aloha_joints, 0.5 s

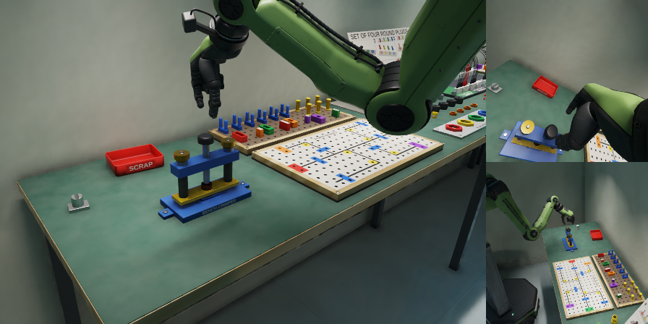R joints 11 26 116 -101 45, 490 -337 964, 0 0 -100, 72 -70 0, 30, tips 15 16 124, 15 78 126, 6 43 74, -10 40 66. Torso joints 771. Base. Camera 208 303 1174, 28 -86 -42, -95 -32 2
[0.199, 0.450, 2.023, -1.756, 0.789, 0.32, 0.015, 0.016, 0.124, 0.015, 0.078, 0.126, 0.006, 0.043, 0.074, -0.010, 0.040, 0.066, 0.771, 0.000, 0.000, 0.000]

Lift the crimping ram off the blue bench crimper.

[0.200, 0.451, 2.026, -1.761, 0.789, 0.31, 0.015, 0.016, 0.124, 0.015, 0.077, 0.125, 0.006, 0.044, 0.074, -0.010, 0.040, 0.066, 0.748, 0.000, 0.000, 0.000]
